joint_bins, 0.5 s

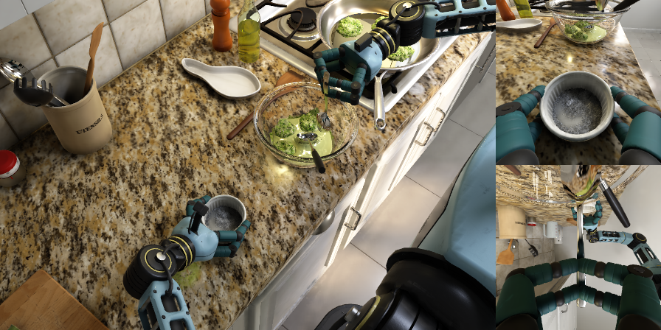R joints 29 82 -49 119 -23 40 -4, 413 -144 210, 20 95 -25, -98 20 0, 0, tips 19 -5 108, 19 5 108, -19 6 107, -19 -5 108. L joints 8 41 -25 98 -85 62 -165, 435 113 29, 11 -84 -53, -99 -12 -1, 81, tips 18 47 131, 19 -50 132, -19 -48 131, -19 45 131. Torso joints 816. Camera 119 394 825, 38 -43 -82, -75 -66 0

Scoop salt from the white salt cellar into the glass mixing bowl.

128 128 128 128 128 128 128 0 128 128 128 128 128 128 128 128 128 128 128 128 128 128 128 128 128 128 128 151 128 128 128 128 128 128 128 128 128 128 128 128 128
